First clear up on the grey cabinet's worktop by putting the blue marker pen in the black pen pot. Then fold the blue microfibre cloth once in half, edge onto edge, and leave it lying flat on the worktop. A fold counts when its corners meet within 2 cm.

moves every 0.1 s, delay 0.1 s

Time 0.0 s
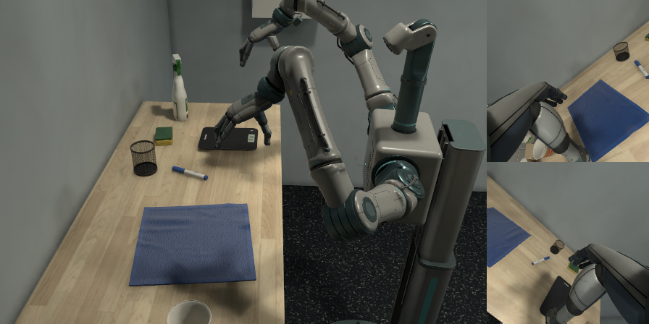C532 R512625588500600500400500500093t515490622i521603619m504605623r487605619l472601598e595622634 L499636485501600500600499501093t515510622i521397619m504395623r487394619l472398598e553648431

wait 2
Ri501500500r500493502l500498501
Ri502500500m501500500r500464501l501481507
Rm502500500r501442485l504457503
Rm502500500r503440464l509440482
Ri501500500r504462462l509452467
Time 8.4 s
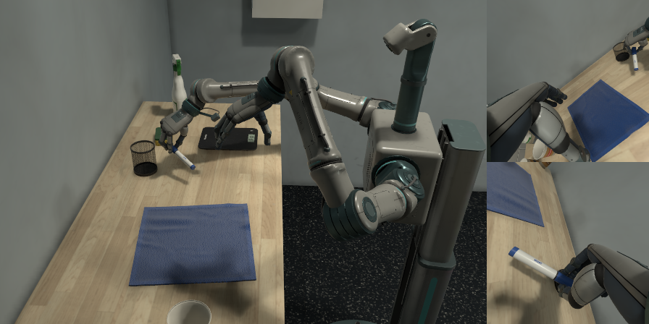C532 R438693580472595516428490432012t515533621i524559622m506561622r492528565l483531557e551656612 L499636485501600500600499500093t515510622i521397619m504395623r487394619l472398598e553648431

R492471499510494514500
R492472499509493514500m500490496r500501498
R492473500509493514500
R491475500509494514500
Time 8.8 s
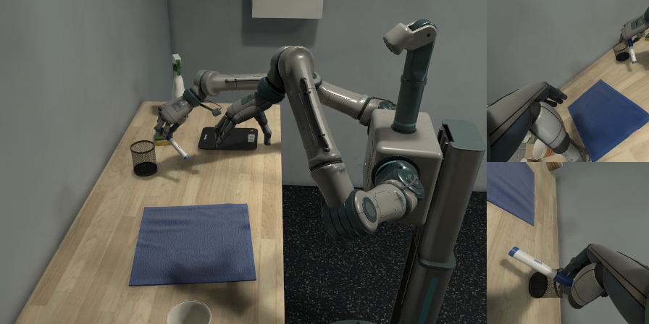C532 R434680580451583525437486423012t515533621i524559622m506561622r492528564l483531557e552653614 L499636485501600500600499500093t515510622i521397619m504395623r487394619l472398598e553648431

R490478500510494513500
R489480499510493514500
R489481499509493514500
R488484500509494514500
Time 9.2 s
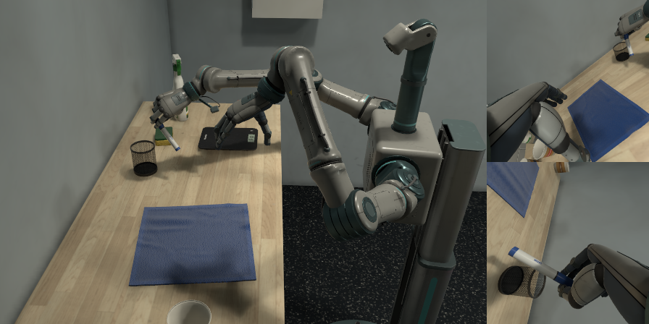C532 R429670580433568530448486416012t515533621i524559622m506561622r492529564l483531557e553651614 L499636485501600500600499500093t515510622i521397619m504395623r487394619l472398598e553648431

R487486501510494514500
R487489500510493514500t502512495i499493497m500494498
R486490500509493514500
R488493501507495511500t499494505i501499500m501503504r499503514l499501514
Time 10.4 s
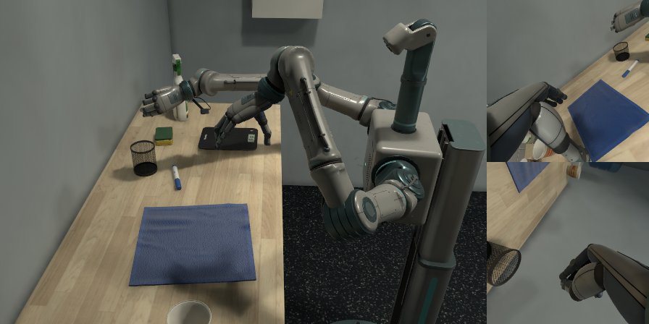C532 R421664580416544531461489409000t515545620i524551620m505552621r492531576l483532567e551654612 L498636485501600500600499500093t515510622i521397619m504395623r487394619l472398598e553648431

R506513499492507492500t500476501i501522503m501522501r500500502
R507515499490509490500t500477502i499517502m500519501l500501502
R507516500489510489500i499511500m500510500l500501502
R507516500489511489500
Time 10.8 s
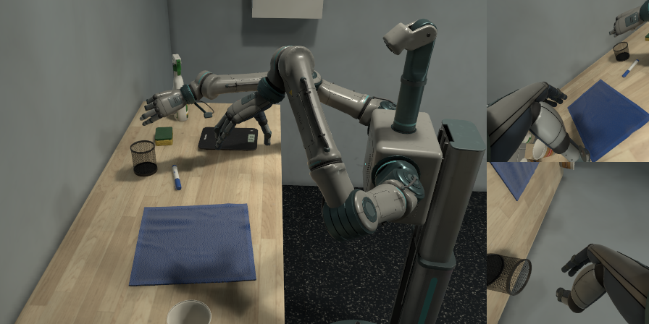C532 R424671580427559534448483416037t515522622i524572623m506574623r492531578l482532569e552651612 L499636485501600500600499500093t515510622i521397619m504395623r487394619l472398598e553648431

R507517499489510489500
R507517498489510489500
R507517499489510489500
R507517500490510489500
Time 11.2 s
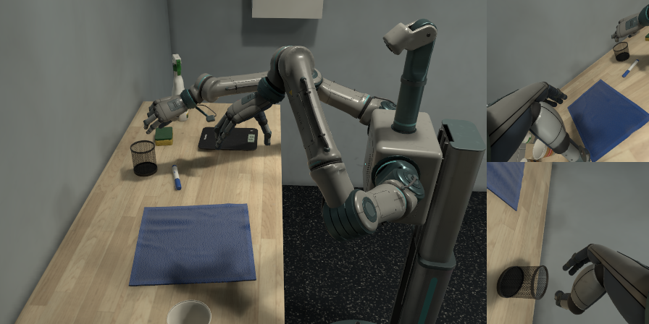C532 R428679580443575533433480429040t515520622i524575623m506575623r492531578l482532570e552650610 L499636485501600500600499500093t515510622i521397619m504395623r487394619l472398598e553648431

R507517500490510489500
R507517500489510489500e497506497
R507518500489510489500
R506518501490510489500
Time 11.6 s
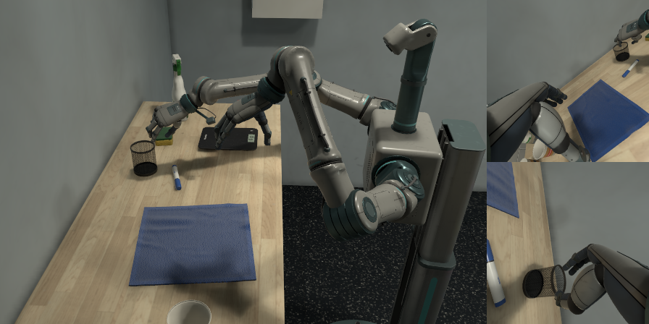C532 R431687580461588527420482443040t515520622i524575623m506575623r492531578l482532570e551651609 L499636485501600500600499500093t515510622i521397619m504395623r487394619l472398598e553648431

R506517500490510489500
R507517500489510490500
R507517501489510490500
R507518502490510489500
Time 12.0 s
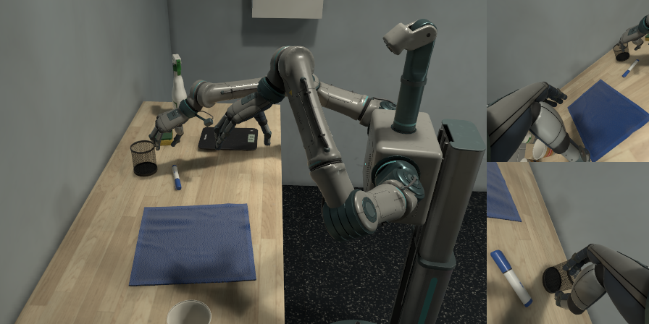C532 R435694580479596517410488459040t515520622i524575623m506575623r492531578l482532570e549654607 L499636485501600500600499500093t515510622i521397619m504395623r487394619l472398598e553648431

R506519501490510489500
R506521500490510490500
R506521500491508491500
R505521501493506493500
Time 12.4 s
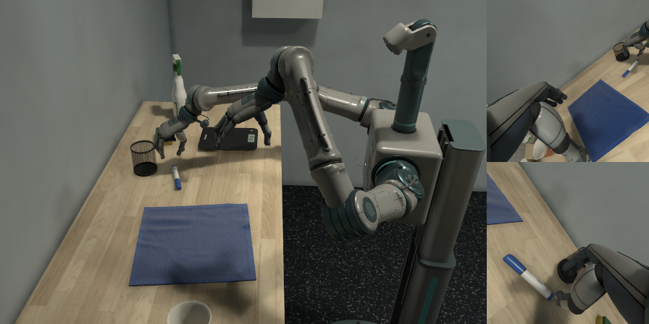C532 R438703579495600505404497473040t515520622i524575623m506575623r492531578l482532570e548657605 L499636485501600500600499500093t515510622i521397619m504395623r487394619l472398598e553648431

R503520501495504495500
R501516501
R500509500499501499500
hold
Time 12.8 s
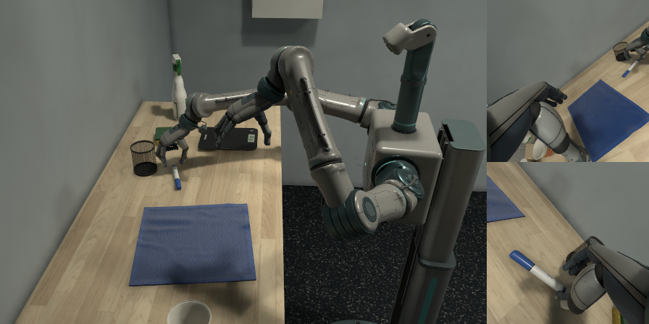C532 R439710579500600500403500477040t515520622i524575623m506575623r492531578l482532570e547660605 L498636485501600500600499500093t515510622i521397619m504395623r487394619l472398598e553648431

hold
hold
R500501500
R501503500
R501505500
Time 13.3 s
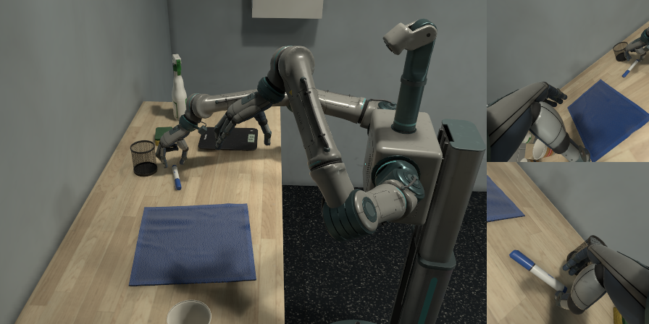C532 R440711579500600500403500477040t515520622i524575623m506575623r492531578l482532570e547660605 L499636485501600500600499500093t515510622i521397619m504395623r487394619l472398598e553648431

R501505500
R501506499500499500500
R501506499
R501506499
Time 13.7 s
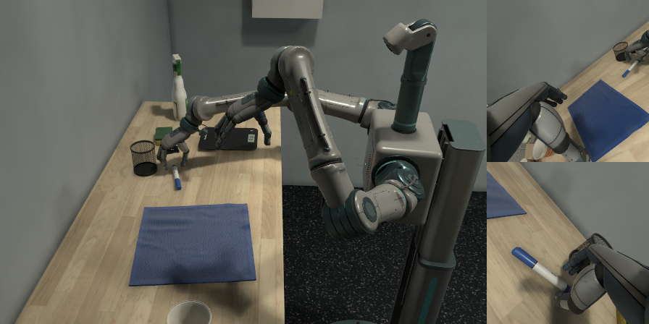C532 R440713579500600500403500476040t515520622i524575623m506575623r492531578l482532570e548661606 L499636485501600500600499500093t515510622i521397619m504395623r487394619l472398598e553648431

R501505500
R500505500
R500505501
R500506500
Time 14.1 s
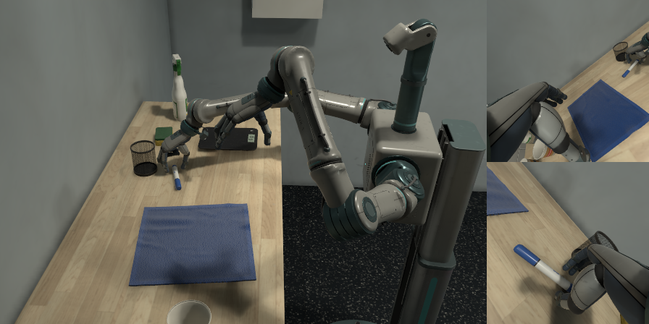C532 R440715579500600500403500476040t515520622i524575623m506575623r492531578l482532570e548662606 L499636485501600500600499500093t515510622i521397619m504395623r487394619l472398598e553648431

R500506500e500506502
R500506500
R500500500
hold
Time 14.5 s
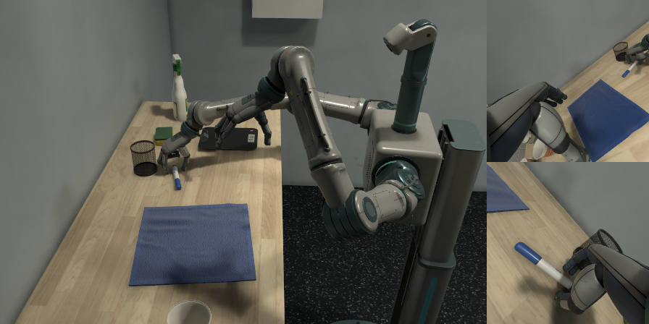C532 R440717579500600500403500476040t515520622i524575623m506575623r492531578l482532570e548663606 L499636485501600500600499500093t515510622i521397619m504395623r487394619l472398598e553648431

hold
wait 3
Rt500502500i500498500m500499500
Rt500505500i500494500m500495500
hold
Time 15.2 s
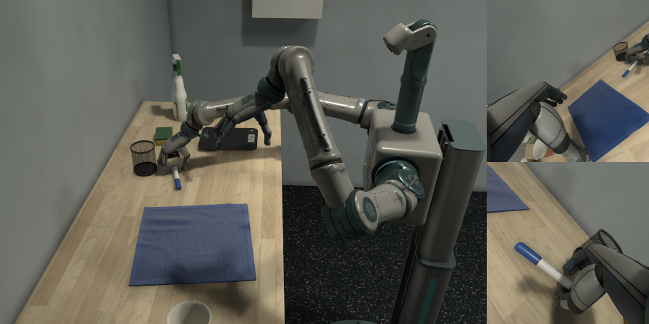C532 R440717579500600500403500476039t515520622i524574623m506574623r492531578l482532570e548663606 L499636485501600500600499500093t515510622i521397619m504395623r487394619l472398598e553648431

Rt500505500i500494500m500495500
Rt500504500i500494500m500495500
Rt500504500i500494500m500495500
Rt500504500i500493499m500495500
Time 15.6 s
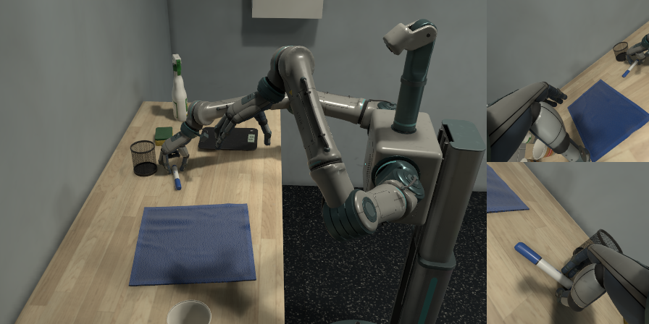C532 R440716579500600500403500476026t515526622i524566623m506568623r492531578l482532570e548663606 L499636485501600500600499500093t515510622i521397619m504395623r487394619l472398598e553648431

Rt500505500i500494499m500495500
Rt500505500i500495499m500495500
Rt500505500m500495500
Rt500501500i499502500m500495500
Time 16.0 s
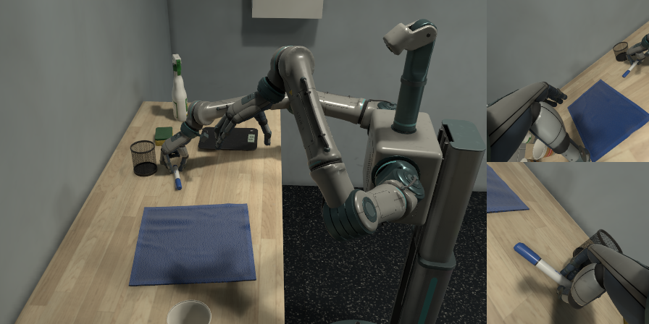C532 R440716579500600500403500476016t515530622i524560622m506561623r492531578l482532570e548663606 L499636485501600500600499500093t515510622i521397619m504395623r487394619l472398598e553648431

Rm500495500
Rt500508498i499499500m500497499
Rt501517494i499493498m500494496r500499497l501499498
Rt503525490i498489497m499490494r500499496l501499496
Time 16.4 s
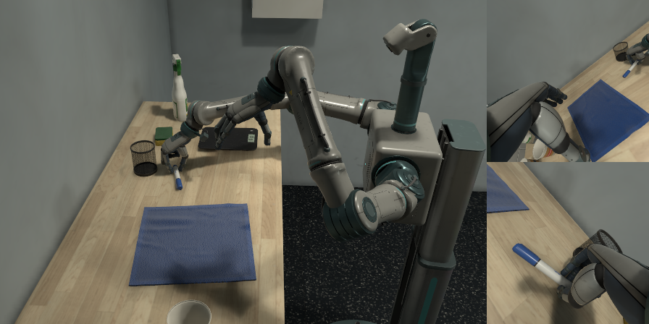C532 R440716579500600500403500476014t515531622i523561622m506559624r492531578l482532570e548663606 L499636485501600500600499500093t515510622i521397619m504395623r487394619l472398598e553648431

Rt502524490i498489497m499488494r500499496l502499496
Rm499487494r500499496l502500496
Rt502522491i499488497r500499496l502500496
Rr500499496l501499496
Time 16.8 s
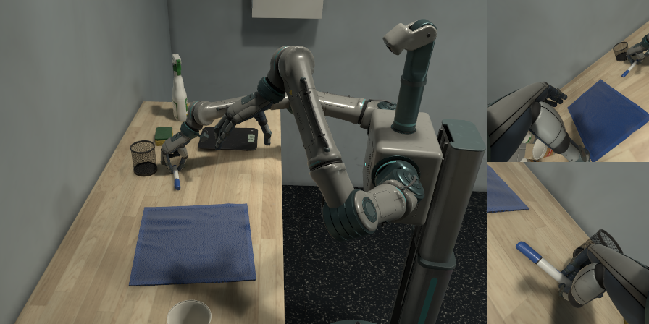C532 R440717579500600500403500476011t515533622i523560622m506559623r492530574l484531565e548663607 L499636485501600500600499500093t515510622i521397619m504395623r487394619l472398598e553648431

Rr500499496l500499496
R500493500501500501500i498490497r500499496l500499496
R499483500501499501500r500499496
R498474500504497504500r500499496l500501498
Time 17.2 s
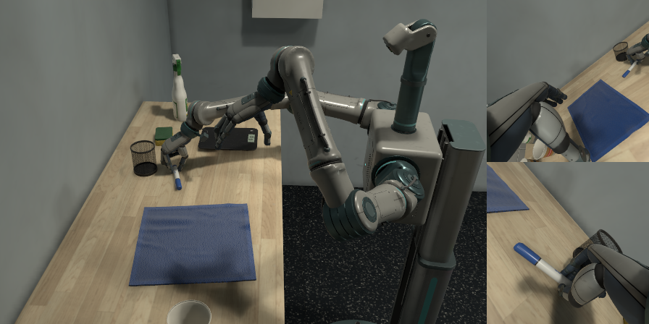C532 R440715579500600500403500476011t515533622i524559622m507559623r492528569l484530559e548661606 L498636485501600500600499500093t515510622i521397619m504395623r487394619l472398598e553648431

R497469499508494508500
R496469499511492510500r500500497l500501499
R496472500511492511500
R496475499511492511500
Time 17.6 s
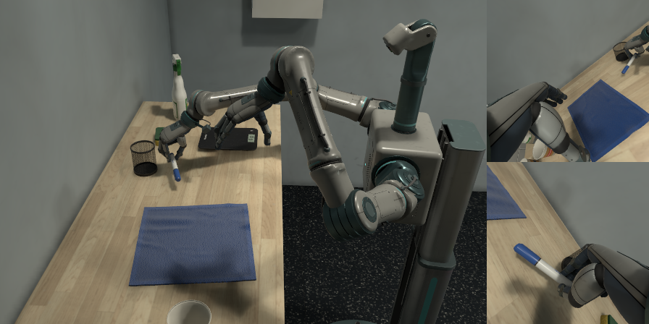C532 R438702579487598512406492466011t515533622i523559622m507559623r492528566l483531557e550654608 L499636485501600500600499500093t515510622i521397619m504395623r487394619l472398598e553648431

R495475500511492511500r500501498
R495474500511492511500
R495474500512491512500
R495475499512491512500
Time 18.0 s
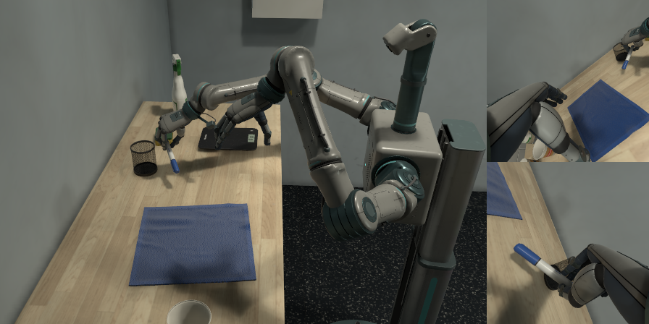C532 R435691580469592525413483453011t515533622i523559622m507559623r492528565l483531557e552648610 L499636485501600500600499500093t515510622i521397619m504395623r487394619l472398598e553648431

R495476500511492511500e505493505
R495476500511492511500e504494505
R495478500511492511500e504495505
R494479500512492512500e504494504
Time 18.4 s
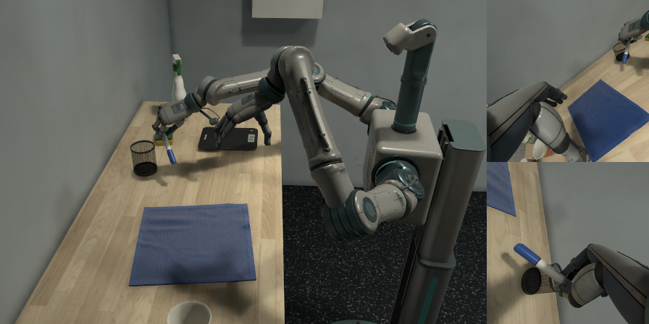C532 R432680580450579535423479439011t515533622i523559622m507559623r492529565l483531557e554645612 L499636485501600500600499500093t515510622i521397619m504395623r487394619l472398598e553648431

R494481501511492511500e504495503
R493483501511491511500
R492484501511491512500
R492485502512492512500
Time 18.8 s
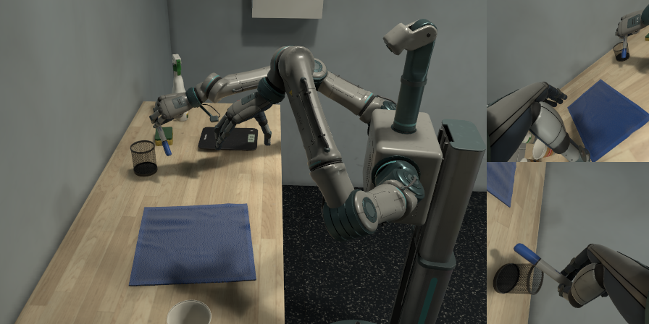C532 R429671580433563540436478426011t515533622i523559622m507559623r492529565l483531557e556643613 L499636485501600500600499500093t515510622i521397619m504395623r487394619l472398598e553648431

R492488502512492511500
R491490501511492511500
R490491502511492511500
R490493502511491511500
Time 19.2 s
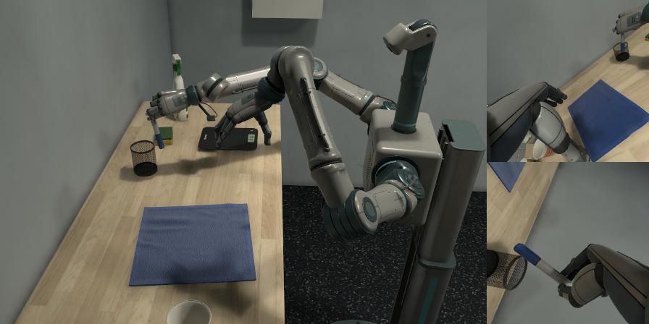C532 R425665581419544540449482416011t515533622i523559622m507559623r492529565l483531557e556644613 L499636485501600500600499500093t515510622i521397619m504395623r487394619l472398598e553648431

R489495502511491512500
R488496503511492512500
R488498503512492511500
R488498503512492511500
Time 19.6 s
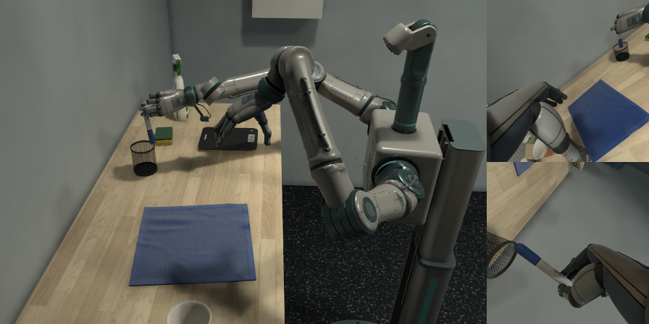C532 R419662582409523534463490408011t515533622i523559622m507559623r492529565l483531557e554647613 L499636486501600500600499500093t515510622i521397619m504395623r487394619l472398598e553648431

R488498503511492512500
R489499503509493510500
R491500503507494508500
R495499501505496505500
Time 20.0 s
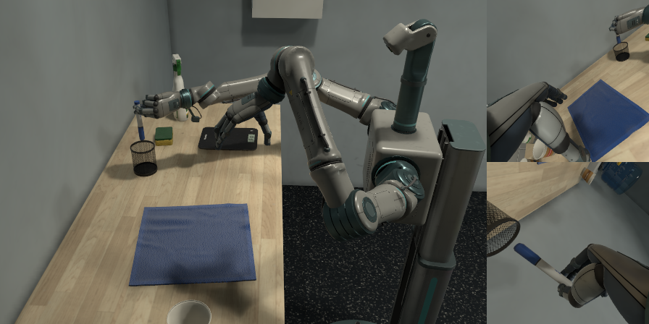C532 R414661583403503526474499403011t515533622i523559622m507559623r492529565l483531557e551652609 L498636486501600500600499500093t515510622i521397619m504395623r487394619l472398598e553648431

hold
hold
hold
R500500500500500499500
